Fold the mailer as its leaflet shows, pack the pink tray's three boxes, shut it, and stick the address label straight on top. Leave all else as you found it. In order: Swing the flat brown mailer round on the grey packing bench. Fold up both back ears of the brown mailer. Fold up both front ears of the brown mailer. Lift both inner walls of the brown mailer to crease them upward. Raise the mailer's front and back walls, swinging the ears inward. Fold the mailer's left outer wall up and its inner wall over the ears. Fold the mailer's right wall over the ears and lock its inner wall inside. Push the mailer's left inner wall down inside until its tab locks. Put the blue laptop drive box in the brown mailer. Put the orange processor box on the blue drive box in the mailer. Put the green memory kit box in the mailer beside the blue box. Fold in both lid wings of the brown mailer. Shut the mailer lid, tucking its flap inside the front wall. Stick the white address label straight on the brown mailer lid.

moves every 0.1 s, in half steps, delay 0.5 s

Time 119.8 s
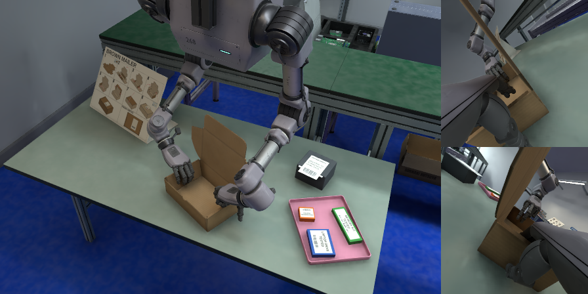C541 R472771520518596478563472428019t516531622i522564624m505566624r487570621l468565610e484680593 L513766479484598510564518425096t515512623i526395625m505394625r489462569l473463560e565689518

Rt502515495i500494498m500496500r500498500l501497500
Rt502516495i500494498m500497500r500498500l500497499 Lr500498502
Rt502517494i500494499m500497500r500498500l500497499
Rt502519493i500493498m500497499r500497499l500497499 Lr500498502
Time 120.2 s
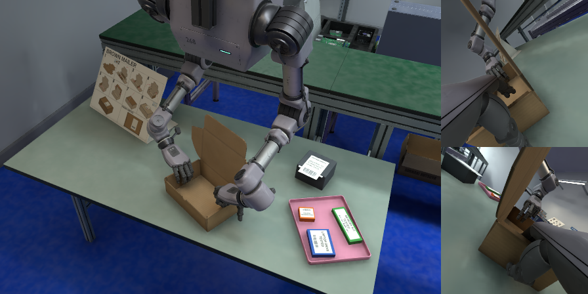C541 R472771521518596478563472428012t515534622i522559624m505562623r487569621l469562610e484679593 L513765479485598511564518425096t515512623i526395625m505394625r489463570l473463560e565689518

Rt503520492i499493498m500496499l499499500 Lr500498502
Rt503522491i499492497r500498499l499499500 Lr500498501
Rt503523491i499491497m500496499l499499500 Lr500498501
R499500497502502501500t503524490m500495499r500499500l499499500 Lr500498501
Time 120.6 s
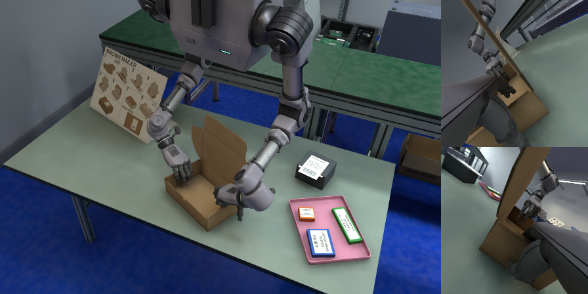C541 R471771521518596479563472428006t515536622i521557623m505558623r487566621l469560609e484679593 L513766479485598511564518425096t515512623i526395625m505394625r489462568l473463560e565689518

R496502500507502505500t504525489i499490496m500495498l499498500 Lr500498501
R496506498508500508500t504526488i499487495m500493497l499498500
R498508499508500508500t504526488i499485495m500491497r500499500l499497499
R498508499508502508500i499485494m500491496l499497499 Lr500500501
R498510499508502506500t504527487i499484493m500490496r500498500l499497499
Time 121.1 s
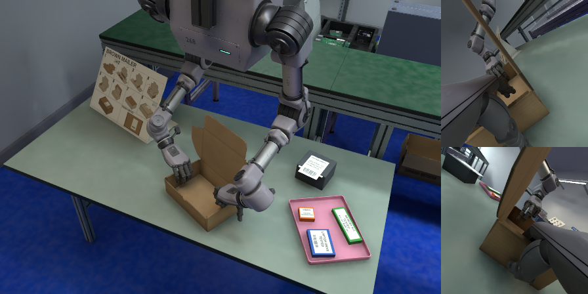C541 R471771521517596480564473427004t515537622i521557624m505557624r488564620l469561609e484679593 L513766479485598511564519425096t515512623i526395625m505394625r489460566l473463560e565689518

R498512499507500505500t504528486i499483493l498499500 Lr500501502
Rr500498500l498499500
Rr500498500l498499500 Lr500501502
Rl498499500 Lr500501502
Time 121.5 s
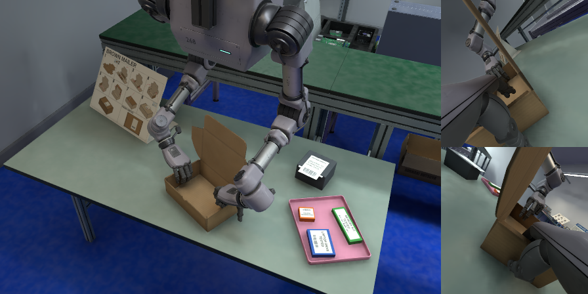C541 R471772521512598485564481426003t515539622i521557625m505557624r488563620l469560609e488679591 L513766479485598512564518425096t515512623i526395625m505394625r489459566l473463560e565689517

Rt504525488i499485494m500491497l498499500
R498510499t503518493i499489496m500493498l498499500
R498508499t502513495i499492497m500495498l497500500
R499506497t502509497i500494498r500501501l497500500
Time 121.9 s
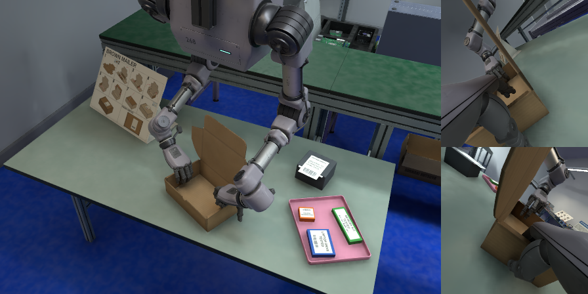C541 R471772521510599488565484426003t515539622i521557625m505557624r488561620l469560609e490678589 L513766479485598512564518425096t515512623i526395625m505394625r489459566l473463560e565689518

Rt501507498i500495499m500496499l497500500
Rt501505499i500496499m500497499
Rt500504499i500497499
Rt500503499i500498499
hold
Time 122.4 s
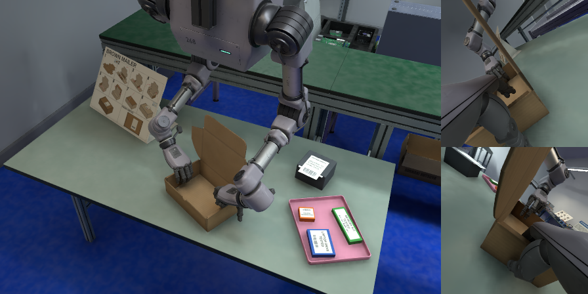C541 R471772521510599488565484426004t515538623i521557625m505557624r488560621l469561609e490678589 L513766479485598511564518425096t515512623i526395625m505394625r489460566l473463560e565689518

Rt500502500i500499500m500498500
R498504499498500499500t500501500m500499500
Rt500500501i500500501m500501500
R500502500499500497500t500499500i500501500r500501500l500501500
R500500500497500497500m500501500r500502500l500502500
Rt500499499i500501499m500501500
R498500499498500499500t500498499i500503499m500503499r500504500l499504500
